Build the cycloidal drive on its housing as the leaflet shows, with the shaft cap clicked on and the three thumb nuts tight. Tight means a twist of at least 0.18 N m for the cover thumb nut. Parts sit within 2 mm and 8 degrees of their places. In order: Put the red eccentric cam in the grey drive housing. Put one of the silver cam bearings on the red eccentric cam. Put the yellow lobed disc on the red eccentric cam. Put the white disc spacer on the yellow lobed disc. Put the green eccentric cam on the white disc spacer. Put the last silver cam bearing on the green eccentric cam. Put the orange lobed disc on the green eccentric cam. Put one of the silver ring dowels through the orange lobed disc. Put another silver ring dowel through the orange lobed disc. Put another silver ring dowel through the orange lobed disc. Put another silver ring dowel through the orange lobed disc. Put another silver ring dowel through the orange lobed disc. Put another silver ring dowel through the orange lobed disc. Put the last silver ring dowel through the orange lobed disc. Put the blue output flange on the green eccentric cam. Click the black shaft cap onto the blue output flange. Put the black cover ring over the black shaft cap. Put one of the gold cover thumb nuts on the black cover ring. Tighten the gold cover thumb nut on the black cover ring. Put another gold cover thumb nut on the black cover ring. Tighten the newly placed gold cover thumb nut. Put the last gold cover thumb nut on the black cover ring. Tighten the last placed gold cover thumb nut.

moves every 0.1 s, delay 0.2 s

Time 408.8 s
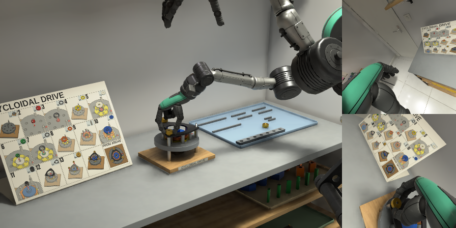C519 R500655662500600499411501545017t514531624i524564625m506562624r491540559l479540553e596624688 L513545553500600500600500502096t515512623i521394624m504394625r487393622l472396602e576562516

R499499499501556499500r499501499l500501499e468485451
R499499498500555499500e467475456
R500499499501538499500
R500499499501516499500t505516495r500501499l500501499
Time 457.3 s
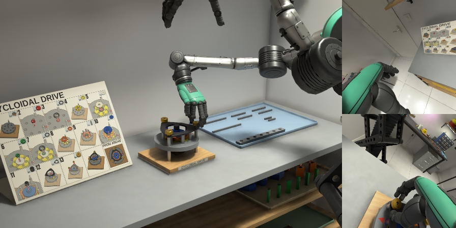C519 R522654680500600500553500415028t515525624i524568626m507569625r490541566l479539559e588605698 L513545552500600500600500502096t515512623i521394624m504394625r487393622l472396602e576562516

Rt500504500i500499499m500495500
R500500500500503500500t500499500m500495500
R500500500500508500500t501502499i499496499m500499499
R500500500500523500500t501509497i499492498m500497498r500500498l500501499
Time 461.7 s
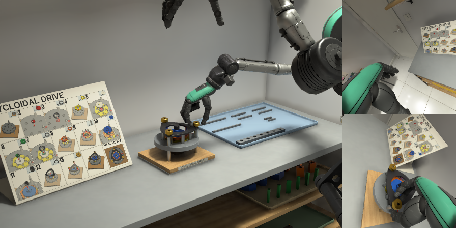C519 R523654680501600501405501468029t514525624i524570626m506568625r490540560l478540554e623612717 L513545552500600500600500502096t515512623i521394624m504394625r487393622l472396602e576562516

R499500501499446500500r500500502
R499500500500445500500r500500502
R500500500500445500500r500500502
R500500499500445499500r500500502
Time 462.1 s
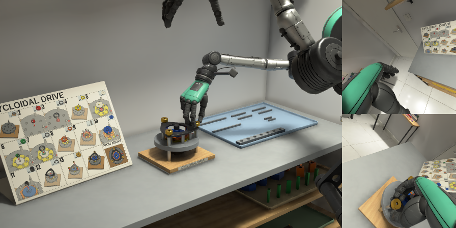C519 R522654680500600501455500411029t515525624i523569626m506568625r490541563l478539559e610612712 L513545553500600500600500502096t515512623i521394624m504394625r487393622l472396602e576562516

R500500499501444499500r500500502
R500500499501447499500
R500499499501465499500
R501499499501486499500
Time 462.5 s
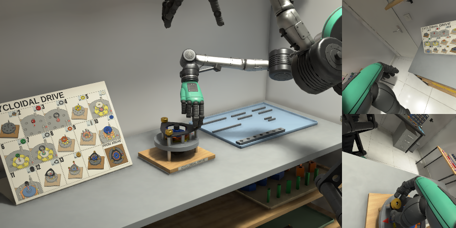C519 R522654680499600500534500406029t515525624i523569626m506568625r490541565l478539559e590607700 L513545553500600500600500502096t515512623i521394624m504394625r487393622l472396602e576562516

hold
R501499501500500499500
hold
R500500500
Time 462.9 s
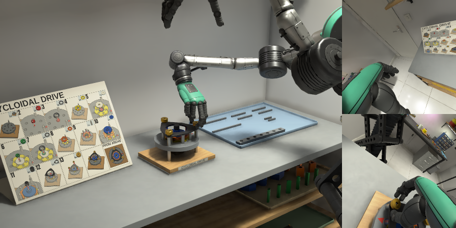C519 R522654680500600500554500416029t515525624i523569626m506568625r490541566l478539559e587605698 L513545552500600500600500502096t515512623i521394624m504394625r487393622l472396602e576562516

hold
hold
hold
R501501500
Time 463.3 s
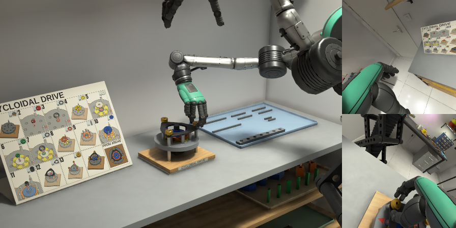C519 R522654680500600500554500416029t515525624i523569626m506568625r490541566l478539559e587605698 L513545552500600500600500502096t515512623i521394624m504394625r487393622l472396602e576562516

hold
R500501500
hold
hold
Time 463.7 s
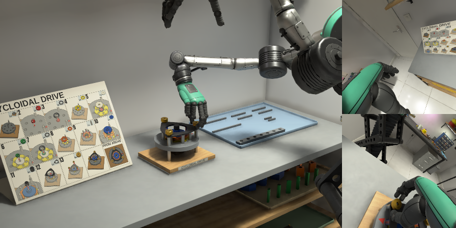C519 R522655680500600500553500415029t515525624i523569626m506568625r490541566l478539559e587605698 L513545552500600500600500502096t515512623i521394624m504394625r487393622l472396602e576562516

R500499500500501500500t500504500i500494500m501496500
R500499500500502500500
R500499500500502500500t500504500i500494499m500496500
R500500500500502500500t500504500i500498499m500495500
R500500501500504500500t500499500
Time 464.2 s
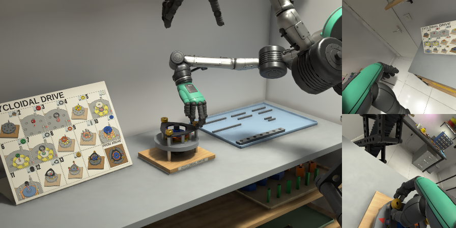C519 R522654680500600500552500414022t515528624i524564626m507565625r490541566l478539559e588606698 L513545552500600500600500502096t515512623i521394624m504394625r487393622l472396602e576562516

R500499501500509500500i500499500m500495500
R501500501500527500500t500504499i499497499m500499499
R500500501500545500500t501511497i499494498m500496497r500500498l501501498
R501499502500553500500t502518495i499491497m499493496r500500497
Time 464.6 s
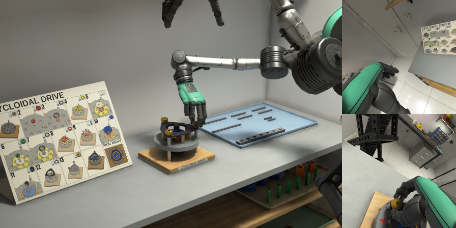C519 R522655680500600500534500406021t515528624i524564625m506562626r490541566l478539559e592608701 L513545552500600500600500502096t515512623i521394624m504394625r487393622l472396602e576562516

R501499501499555501500l501501497
R502498500499555501500r500500497
R502498500499555501500i498491498r500500497l500500498e545497525
R502498499499554501500l500500498
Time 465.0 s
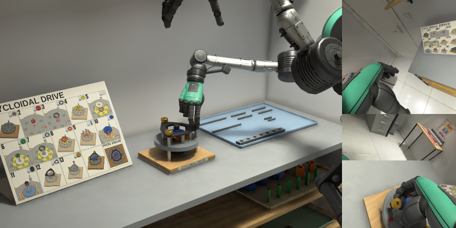C519 R522655680501600501457501410017t513531624i524564625m506562624r490541563l479540556e611613712 L513545553500600500600500502096t515512623i521394624m504394625r487393622l472396602e576562516

R502498498499552501500t504514496r500500497l500500498e529501510
R501498498499553501500e520516495
R501499498499554501500i498490497r500501497l500501498
R501498498500555501500
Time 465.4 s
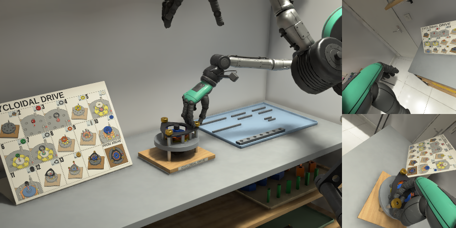C519 R523655681501600500406501466017t513531624i524564626m505562624r491540559l479540554e624614716 L513545553500600500600500502096t515512623i521394624m504394625r487393622l472396602e576562516

R501498498500556501500
R500499498500556500500t505515496r499501498l500501498
R500499498500556500500
R500498499500555500500
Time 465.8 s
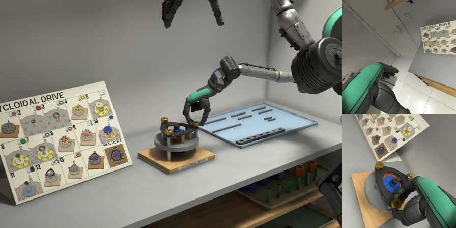C519 R523655681500600499410501544017t514531624i524564626m505561624r490542557l479541552e621625706 L513545553500600500600500502096t515512623i521394624m504394625r487393622l472396602e576562516

R500498499501553500500
R499498498501535500500m500495498r500501500
R499498498501514500500
hold
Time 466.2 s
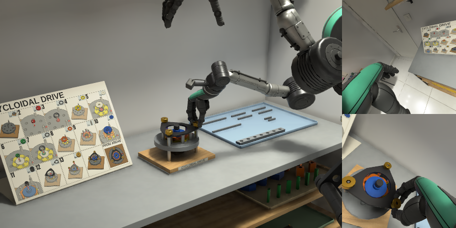C519 R523655680500600500459500591017t514530624i524564626m505561624r490542556l478542551e609631690 L513545552500600500600500502096t515512623i521394624m504394625r487393622l472396602e576562516

hold
R499499499500497500500t503513497i499492498m500496499
R499499499500491500500t501505499i500497499m500499500
R499499500500474500500t500499500i500501500m500501500
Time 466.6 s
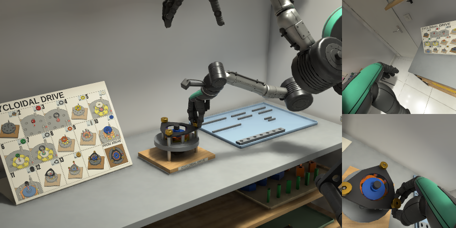C519 R523655680500600500460500592017t514530624i524564626m505561624r490543556l478542551e608631690 L513545553500600500600500502096t515512623i521394624m504394625r487393622l472396602e576562516

R499499500501455500500i500501500
R500499500501446500500t501498500i500502500m500502500e532482544
R501500499500444500500t500498500i500502500m500502500
R501500499500444500500t500496500i500504500m500504500
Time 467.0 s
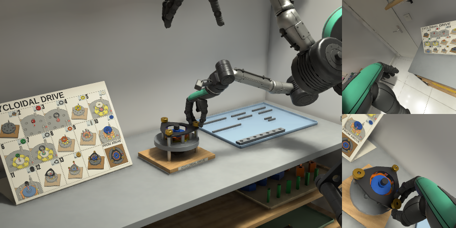C519 R523655680501600501418500557021t514528624i524565626m505563625r490543556l478542551e618627702 L513545552500600500600500502096t515512623i521394624m504394625r487393622l472396602e576562516

R500499500500445500500
R500499500499446500500t500498500m500503499
R499499501499447500500m500501500
R499499502499448500500m501501500r500498504l500499501e486489504
